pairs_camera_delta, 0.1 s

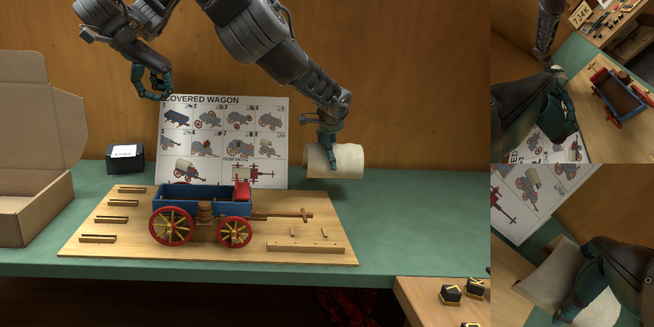R 246 -11 1033, 23 92 31, 2 -32 95, 96, tips 15 -14 121, 21 106 124, 4 101 125, -12 100 122. L -208 -144 824, -3 85 53, -100 -4 0, 0, tips 17 -40 105, 20 -51 107, 7 -44 68, -10 -41 60. Base. Camera 1308, 3 -93 -37

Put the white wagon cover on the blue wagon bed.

R: position x=-4 y=-3 z=-4 rotation rx=+0.2 ry=-0.1 rz=+0.2 grip=-8 thumb thumb_x=-2 thumb_y=+16 thumb_z=+3 index index_x=+0 index_y=-11 index_z=+3 middle middle_x=+0 middle_y=-6 middle_z=+1 ring ring_x=+0 ring_y=-4 ring_z=+1 | L: position x=+0 y=+0 z=+0 grip=+1 thumb thumb_x=+1 thumb_y=-2 thumb_z=-1 index index_x=+0 index_y=+2 index_z=-1 middle middle_x=+0 middle_y=+0 middle_z=+0 ring ring_x=+0 ring_y=+0 ring_z=-1 | base forward=+0 left=+0 turn_left=+0.0
